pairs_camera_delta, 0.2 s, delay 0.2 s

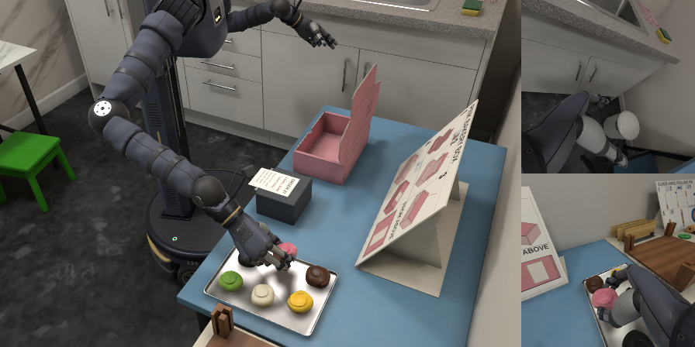R 53 180 1074, 66 45 60, 30 57 -76, 33, tips 15 23 124, 24 71 125, 7 72 125, -10 41 60, -21 40 55. L 250 -476 1738, 66 74 -13, -42 21 -88, 96, tips 15 12 123, 24 -105 124, 6 -106 125, -10 -40 66, -22 -39 60. Base. Camera 890, -3 -77 -64

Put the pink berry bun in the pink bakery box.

R: position x=+39 y=-69 z=+26 rotation rx=-1.6 ry=+0.6 rz=+3.8 grip=-1 thumb thumb_x=+0 thumb_y=+0 thumb_z=+0 index index_x=+0 index_y=-2 index_z=+0 middle middle_x=+0 middle_y=-2 middle_z=+0 ring ring_x=+0 ring_y=+0 ring_z=+3 little little_x=+0 little_y=-1 little_z=+2 | L: position x=+0 y=+0 z=+0 thumb thumb_x=+0 thumb_y=+0 thumb_z=+0 index index_x=+0 index_y=+0 index_z=+0 middle middle_x=+0 middle_y=+0 middle_z=+0 ring ring_x=+0 ring_y=+0 ring_z=+0 little little_x=+1 little_y=+0 little_z=+1 | base forward=+0 left=+0 turn_left=+0.0
